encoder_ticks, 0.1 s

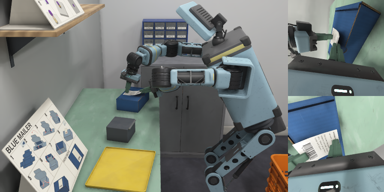R joints 122 4 -97 62 83 -81 -22, 641 -12 87, 25 -4 -97, 96 -14 25, 0. L joints 121 16 -114 118 12 -86 22, 546 1 94, 92 -16 -37, -36 6 -93, 0. Torso joints 386. Base. Camera 246 1690 751, 16 -91 -37, -99 -17 0
3439,2094,949,2756,2990,1128,1792,0,3427,2226,746,3395,2188,1070,2301,0,386,0,0,2048

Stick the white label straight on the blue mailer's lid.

3431,2092,945,2750,2988,1133,1790,0,3428,2225,747,3394,2189,1072,2300,0,385,0,0,2048
